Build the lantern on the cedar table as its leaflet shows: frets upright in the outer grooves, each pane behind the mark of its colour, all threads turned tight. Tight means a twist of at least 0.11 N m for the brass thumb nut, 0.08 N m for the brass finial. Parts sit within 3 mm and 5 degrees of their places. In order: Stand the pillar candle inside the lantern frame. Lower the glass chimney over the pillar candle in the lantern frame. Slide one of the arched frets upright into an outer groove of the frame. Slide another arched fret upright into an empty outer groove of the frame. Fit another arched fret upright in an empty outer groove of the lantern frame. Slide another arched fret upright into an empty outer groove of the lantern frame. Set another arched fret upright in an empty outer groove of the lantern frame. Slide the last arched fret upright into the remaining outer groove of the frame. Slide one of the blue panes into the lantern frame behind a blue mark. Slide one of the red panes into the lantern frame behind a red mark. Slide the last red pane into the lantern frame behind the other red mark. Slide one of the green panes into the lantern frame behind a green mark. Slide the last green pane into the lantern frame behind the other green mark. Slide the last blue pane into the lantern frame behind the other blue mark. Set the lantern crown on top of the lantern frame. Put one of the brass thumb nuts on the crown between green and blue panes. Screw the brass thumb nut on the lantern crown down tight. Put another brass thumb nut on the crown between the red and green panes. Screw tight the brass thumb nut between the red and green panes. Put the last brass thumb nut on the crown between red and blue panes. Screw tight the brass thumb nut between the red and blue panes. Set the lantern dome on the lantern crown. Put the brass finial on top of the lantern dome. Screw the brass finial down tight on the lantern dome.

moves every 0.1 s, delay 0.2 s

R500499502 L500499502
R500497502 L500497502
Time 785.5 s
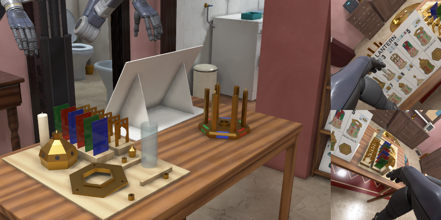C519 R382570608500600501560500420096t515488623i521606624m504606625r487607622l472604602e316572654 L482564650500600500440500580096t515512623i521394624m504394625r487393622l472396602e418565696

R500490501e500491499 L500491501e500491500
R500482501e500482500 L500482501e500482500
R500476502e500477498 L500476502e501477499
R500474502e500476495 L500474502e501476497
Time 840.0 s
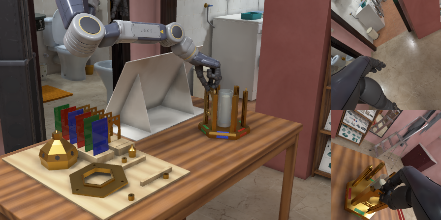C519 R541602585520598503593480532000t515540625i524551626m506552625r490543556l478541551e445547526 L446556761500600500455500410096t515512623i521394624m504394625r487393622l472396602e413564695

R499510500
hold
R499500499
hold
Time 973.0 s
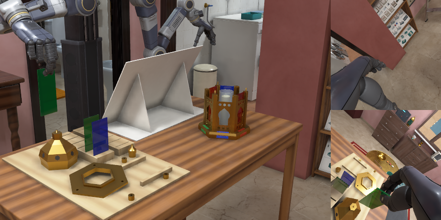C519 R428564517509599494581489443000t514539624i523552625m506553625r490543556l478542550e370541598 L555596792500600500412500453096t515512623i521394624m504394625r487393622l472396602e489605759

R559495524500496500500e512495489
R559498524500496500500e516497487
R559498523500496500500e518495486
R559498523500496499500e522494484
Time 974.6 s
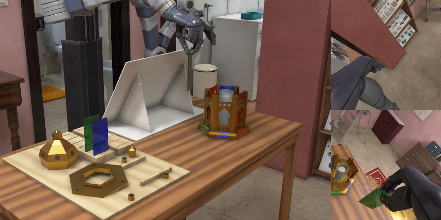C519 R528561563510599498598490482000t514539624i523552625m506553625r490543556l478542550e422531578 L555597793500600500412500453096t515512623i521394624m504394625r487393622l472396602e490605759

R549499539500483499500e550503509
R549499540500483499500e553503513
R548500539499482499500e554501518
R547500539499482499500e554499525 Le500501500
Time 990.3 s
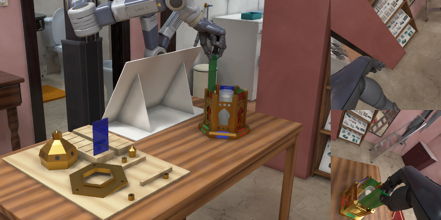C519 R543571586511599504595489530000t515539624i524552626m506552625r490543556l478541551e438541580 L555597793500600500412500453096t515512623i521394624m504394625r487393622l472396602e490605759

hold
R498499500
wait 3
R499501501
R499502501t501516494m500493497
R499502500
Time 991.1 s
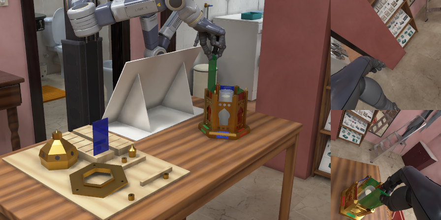C519 R542571585511599504595488530000t515539624i524552626m506552625r490543556l478541551e438541580 L555597793500600500412500453096t515512623i521394624m504394625r487393622l472396602e490605759

hold
hold
hold
R499512501500501501500
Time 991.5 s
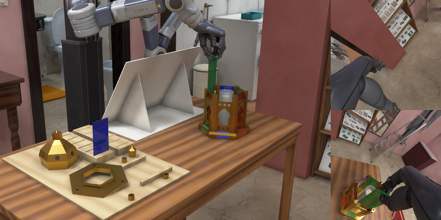C519 R543571585511599503595488530000t515539624i524552625m507553625r490543556l478541551e438541580 L555597793500600500412500453096t515512623i521394624m504394625r487393622l472396602e490605759

R499526501
R499538501500501500500e496517502
R498544500
R498546500
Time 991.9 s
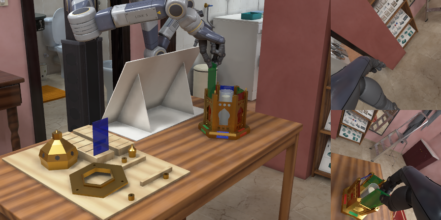C519 R543582585510599503595489529000t515539624i524552625m507553625r490543556l478541551e437546581 L555597793500600500412500453096t515512623i521394624m504394625r487393622l472396602e490605759

R499543501
R499532501
R498520501
R498509501
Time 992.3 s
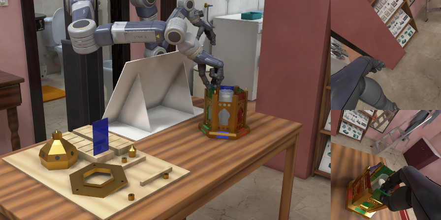C519 R542600585510599504595489528000t515539624i524552625m507553625r490543556l478541551e436556583 L555597793500600500412500453096t515512623i521394624m504394625r487393622l472396602e490605759

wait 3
Rt501508497i499496498m499496498
Rt500499500i500499500m500499500
Rt500498500i500502500m500502500
Rt500497500i500503500m500503500
Rt500497500i500504500m500504500
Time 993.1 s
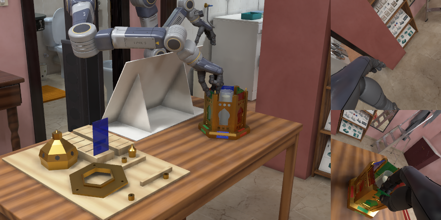C519 R542602585510599503595489528000t515538624i524553626m507553626r490543556l478541551e436558584 L555597793500600500412500453096t515512623i521394624m504394625r487393622l472396602e490605759

Rt500495500i500508500m500507500r500499502l500499501
Rt500497501i500506500r500496503l501497503
R500499500m499504499r500499505l501498505
Rr500499504
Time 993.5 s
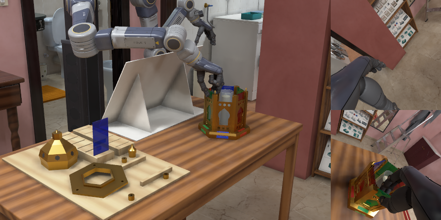C519 R542602585510599503595489528010t514534624i524559626m507559626r490542557l478541551e436558584 L555597793500600500412500453096t515512623i521394624m504394625r487393622l472396602e490605759

Rt501500500m499500500r499501505
Rr500499505l500501503
R498499500
R498491500r500500502l500500502e500491497
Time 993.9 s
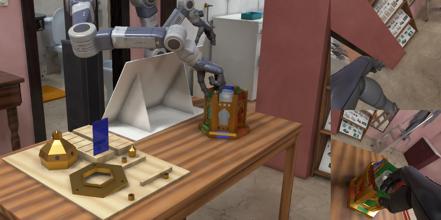C519 R542602585510599503595489528013t515533625i524561626m506561625r490541562l479539556e436558584 L555597793500600500412500453096t515512623i521394624m504394625r487393622l472396602e490605759

R499477500r500500501l500500501
R491469495500501500500l500500501
R477469486500503500500
R463478475500505500500
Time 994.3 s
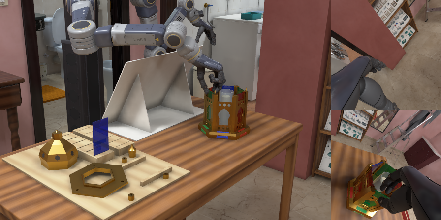C519 R542596585510599503595489528013t515533625i524561626m506561625r490540566l478540558e435553582 L555597793500600500412500453096t515512623i521394624m504394625r487393622l472396602e489605758

R453493467500506500500l501499501e458501497
R447502463500507500500e454504500
R446505463500509500500e455506504
R446506463500510500500e457507507
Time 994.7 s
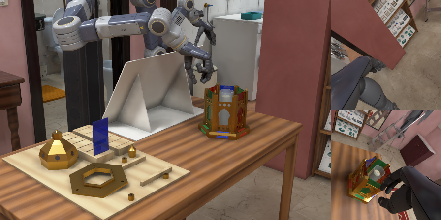C519 R525589573511599502597489521013t515533625i524561626m506561625r490540566l479539559e418552581 L555597793500600500412500453096t515512623i521394624m504394625r487393622l472396602e490605759

R446506464500512501500e458506510
R446506464501516501500e461506512
R447505464500519500500e462504514
R446506463500521500500e463503516
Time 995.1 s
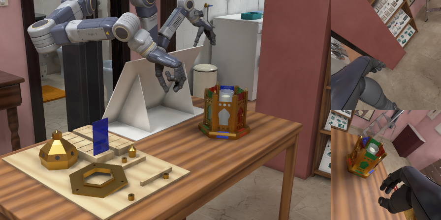C519 R502592557511599500599489504013t515533625i524561626m506561625r490540566l479539560e399556585 L555597793500600500412500453096t515512623i521394624m504394625r487393622l472396602e490605758

R446507464500524501500e467503517
R447507464500526501500e470502517
R447507464499528500500e473501517
R450509466499527500500e478501515
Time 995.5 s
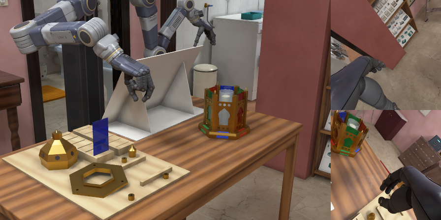C519 R479595540510599497595489470013t515533625i524561626m506561625r490540566l479539560e384557592 L555597793500600500412500453096t515512623i521394624m504394625r487393622l472396602e489605758

R455513470500524500500e484502513
R467517478500518500500
R485522490
R497519499
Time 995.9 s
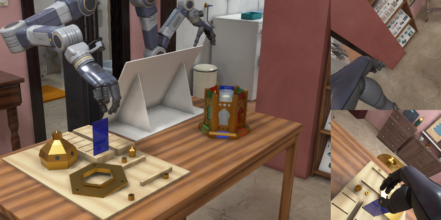C519 R458600526509599493577489437013t515533625i524561626m506561625r490540566l479539560e376559598 L555596793500600500412500453096t515512623i521394624m504394625r487393622l472396602e489604758

hold
hold
hold
R500499501
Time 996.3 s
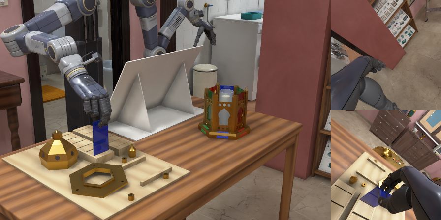C519 R456606524509599493574489434013t515533625i524561626m506561625r490540566l479539560e377561599 L555597792500600500412500453096t515512623i521394624m504394625r487393622l472396602e489604758

Rt500506500i500494500m500495500
hold
Rt500506500i500494500m500495500
R499499501t500506500i500493500m500495500
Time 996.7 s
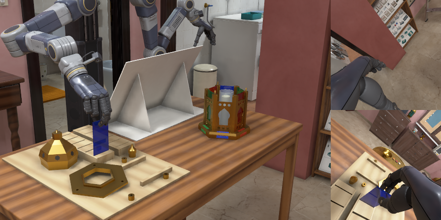C519 R456606524508599493574489434008t515535625i524559626m506559626r490540566l479539560e377561599 L555597793500600500412500453096t515512623i521394624m504394625r487393622l472396602e489604758

R499495501t500505500m500495500
R499487501t500503499i499497499m500499499
R501472501500501500500t501510496i498496497m500497497r500500499l500500499
R504455502500502500500t502517493i498494496m500495496r500500497l500500497e497475491
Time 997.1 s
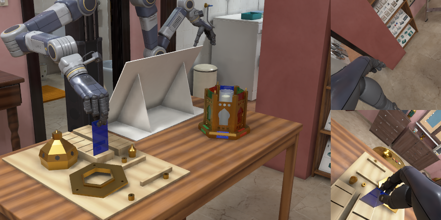C519 R456605525508599493574489434000t515539626i525554627m506554626r490540566l479539560e377560599 L555597793500600500412500453096t515512623i521394624m504394625r487393622l472396602e489604758

R518453506500507500500t502520492i498492496m500493497l501500497
R540467513500515500500m499493497r500500497
R556480518500521501500t502517493r500500497l501501497
R561484519500523500500i498491496m499492496
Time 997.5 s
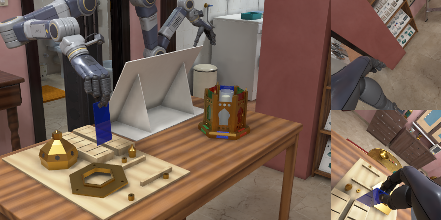C519 R461588526508599492569489428000t515541624i524554626m507555625r490540563l479539557e379550593 L555596793500600500412500453096t515512623i521394624m504394625r487393622l472396602e490605758

R561483518499524500500r500500497e556483471
R560483518499524500500r500500497l500500498e566480474
R559483520499523499500e572482481
R558483522500522499500r500501497l500500498e577483489
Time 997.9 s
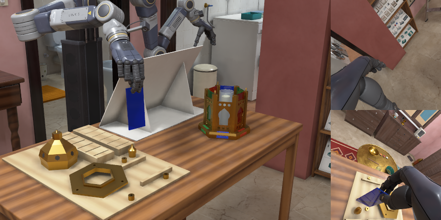C519 R488581533503599490541489409000t515541624i524553625m506554625r490540560l479540554e403542581 L555597792500600500412500453096t515512623i521394624m504394625r487393622l472396602e490605758

R557483525500520500500e578484498 Le500500501
R555483529500518500500e576486507
R553483533500516500500r499501499l500501499e571486515
R550483536500513500500e569487521
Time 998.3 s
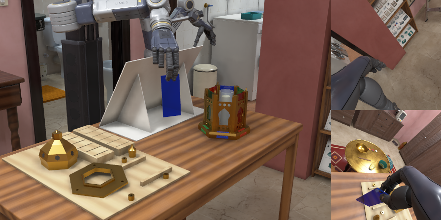C519 R513575543500599489510489401000t515541624i524553625m507554625r491541557l479540552e435536579 L555596793500600500412500453096t515512623i521394624m504394625r487393622l472396602e489605759

R549482538499511500500e564487529
R547482541499509500500r500502499l500501499e560488535
R544483542499508500500e557487541
R543483542500507499500e554486548
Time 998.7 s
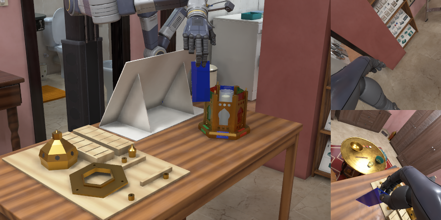C519 R535568558498599489491489401000t515541624i524553625m507554625r490541556l478541551e463530591 L555597793500600500412500453096t515512623i521394624m504394625r487393622l472396602e489605759

R534492534500505499500e543491544
R520505521500503500500
R507511508
R500508502
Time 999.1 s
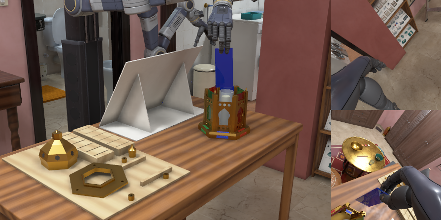C519 R552563574497599489482489402000t515541624i524553625m507554625r490543556l478542551e481526608 L555597793500600500412500453096t515512623i521394624m504394625r487393622l472396602e490605759

R498502499500500499500
hold
hold
R501501501502503503500
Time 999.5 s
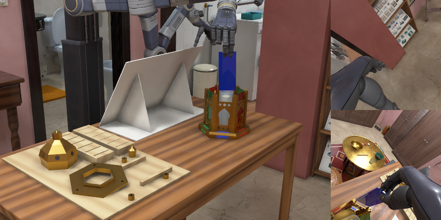C519 R553566575497599489481489403000t515541624i524553625m507554625r490543556l478542551e481528609 L555597793500600500412500453096t515512623i521394624m504394625r487393622l472396602e489605759

R501503500503506505500
R500505501502505504500t503517493
R498507501
R497505500
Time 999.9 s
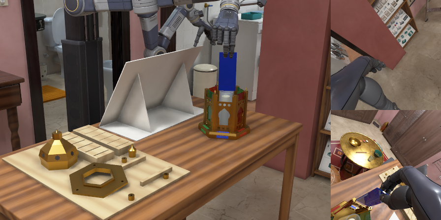C519 R554567576492599493476491403000t515541624i524553625m507554625r490543556l478542551e487527618 L555597793500600500412500453096t515512623i521394624m504394625r487393622l472396602e489605759

hold
hold
hold
hold
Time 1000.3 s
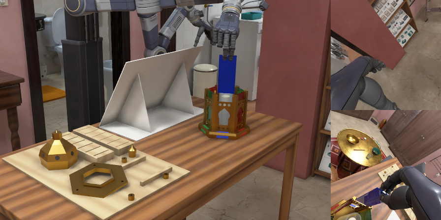C519 R554569576491599493475491404000t515541624i524553625m507554625r490543556l478542551e487528618 L555597793500600500412500453096t515512623i521394624m504394625r487393622l472396602e489605759

hold
R497500500501499500500
R497500500
hold
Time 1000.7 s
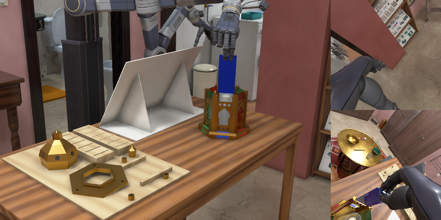C519 R554569576491599493475491404000t515541624i524553625m507554625r490543556l478542551e487528617 L555597793500600500412500453096t515512623i521394624m504394625r487393622l472396602e489605759

hold
hold
hold
hold
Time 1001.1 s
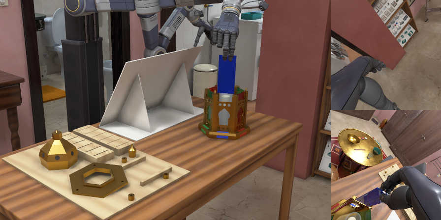C519 R554569576491599493476492403000t515541624i524553625m507554625r490543556l478542551e486528617 L555597793500600500412500453096t515512623i521394624m504394625r487393622l472396602e489605759

R498500500
R498501500
R498502500
R497503500
R497502500
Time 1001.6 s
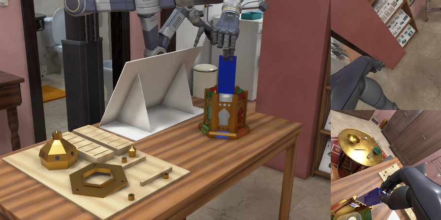C519 R554570576491599493476492403000t515541624i524553625m507554625r490543556l478542551e487528617 L555597793500600500412500453096t515512623i521394624m504394625r487393622l472396602e489605759

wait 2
R498502500
R498503500
R498503500
R498503500500500500500
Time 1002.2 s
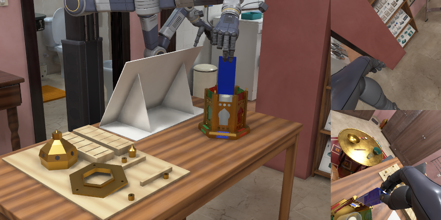C519 R554570576492599493476491403000t515541624i524553625m507554625r490543556l478542551e486528617 L555597793500600500412500453096t515512623i521394624m504394625r487393622l472396602e489605759

hold
Rt504517493
hold
R498501500
R498499500500500500500
R498497500
R498495500500499499500
R498495500
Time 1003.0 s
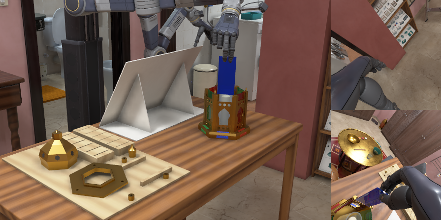C519 R554570576491599493476491403000t516541624i524553625m507554625r490543556l478542551e486528617 L555597793500600500412500453096t515512623i521394624m504394625r487393622l472396602e489605759

hold
hold
hold
hold
hold
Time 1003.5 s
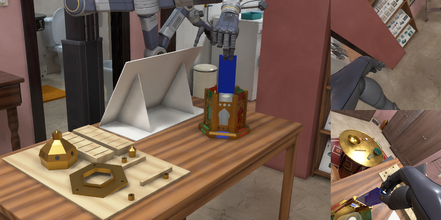C519 R554569576492599493477491403000t516541624i524553625m507554625r490543556l478542551e486528616 L555597793500600500412500453096t515512623i521394624m504394625r487393622l472396602e489605759

R497499500
R497499499
R497500499
hold
hold
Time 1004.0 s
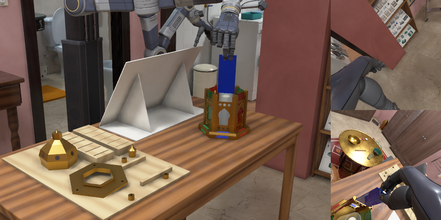C519 R554569576492599493477491403000t516541624i524553625m507554625r490543556l478542551e486528615 L555597793500600500412500453096t515512623i521394624m504394625r487393622l472396602e489605759

hold
hold
R497499500499500501500
hold
hold
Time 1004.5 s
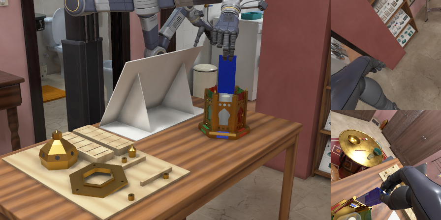C519 R553569576492599492477491403000t516541624i524553625m507554625r490543556l478542551e486528616 L555597793500600500412500453096t515512623i521394624m504394625r487393622l472396602e489605759

hold
R498500500501499499500
hold
R497499500
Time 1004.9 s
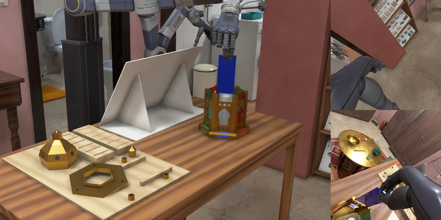C519 R554569576492599492477491403000t516541624i524553625m507554625r490543556l478542551e485528615 L555597793500600500412500453096t515512623i521394624m504394625r487393622l472396602e489605759

hold
hold
hold
R498500500
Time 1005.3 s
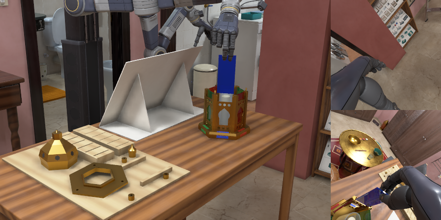C519 R553569576492599493478491403000t516541624i524553625m507554625r490543556l478542551e485528614 L555597793500600500412500453096t515512623i521394624m504394625r487393622l472396602e489605759

R498501500
R498503500
R498504500
hold
hold
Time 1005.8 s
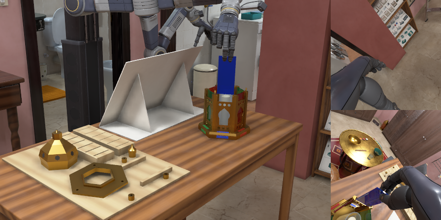C519 R553570576492599493478491403000t516541624i524553625m507554625r490543556l478542551e485529614 L555597793500600500412500453096t515512623i521394624m504394625r487393622l472396602e489605759

hold
R498513500
R498528500
R499540499
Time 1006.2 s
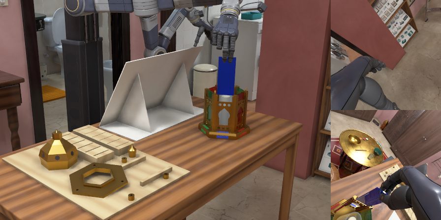C519 R553573576492599493478491403000t516541624i524553625m507554625r490543556l478542551e485530614 L555597793500600500412500453096t515512623i521394624m504394625r487393622l472396602e489605759

R499545499
R498547501
R498543501
R498532501
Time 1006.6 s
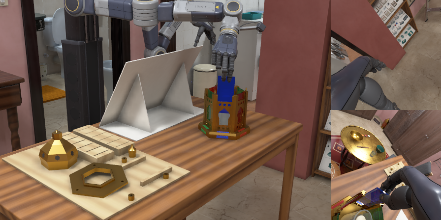C519 R553592576492599493477491403000t516541624i524553625m507554625r490543556l478542551e485540615 L555597793500600500412500453096t515512623i521394624m504394625r487393622l472396602e489605759

R498520501
R498510501
hold
hold
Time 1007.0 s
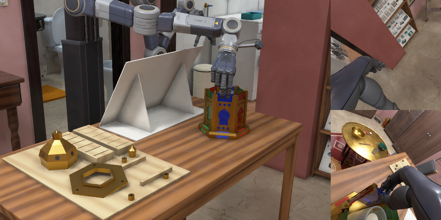C519 R553602576492599493477491403000t516541624i525553625m507554625r490543556l478542551e485545617 L555597793500600500412500453096t515512623i521394624m504394625r487393622l472396602e489605759

hold
Rt501509497i499496498m499496498
Rt500499500i500499500m500499500
Rt500498500i500501500m500501500
R499499500t500497500i500502500m500502500
Rt500497500i500504500m500504500
Rt500495500i500506500m500506500r500499502l500499501
Rt500495500i499505500m500504500r500497503l501498505
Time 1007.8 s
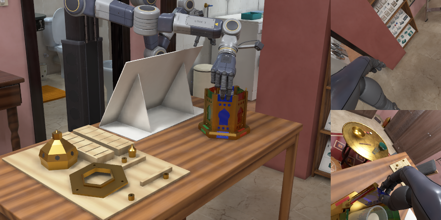C519 R554602576492599493478491403003t516538624i525556626m506557625r490543556l478542551e486545617 L555597793500600500412500453096t515512623i521394624m504394625r487393622l472396602e489605759

Rr500498506l500499504
Ri499501500r500499504l501498504
R497499500l500499504
Rr500500502l501499504
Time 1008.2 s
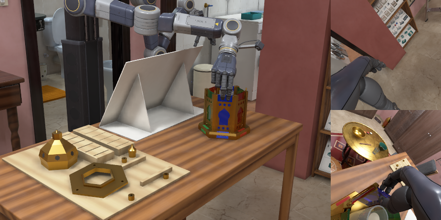C519 R554602576492599493478491403013t515533624i524561626m506561625r490540560l478540555e486545617 L555597793500600500412500453096t515512623i521394624m504394625r487393622l472396602e489605759

R498499499r500500502
R498491499r500500502e500491499
R498476500r500500502l500500501e497486494
R497467499r500500502
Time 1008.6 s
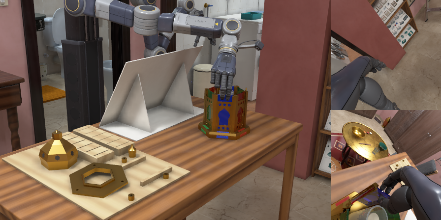C519 R554602576492599493478491403013t516533624i524561626m506561625r490541563l479539559e485544617 L555597793500600500412500453096t515512623i521394624m504394625r487393622l472396602e489605759

R497468499501500500500r500500502
R498476500
R498488500
R498497500
